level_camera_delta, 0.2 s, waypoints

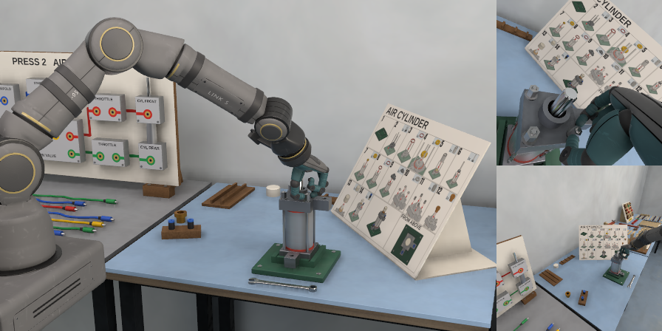R 109 466 1377, -9 99 13, 87 1 49, 7, tips 15 24 91, 15 51 93, 6 37 54. Base. Camera 1414, -1 27 96, 100 2 0

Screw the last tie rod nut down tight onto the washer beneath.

R499502500502460500504t499499500i499503499m500500507 B500500500
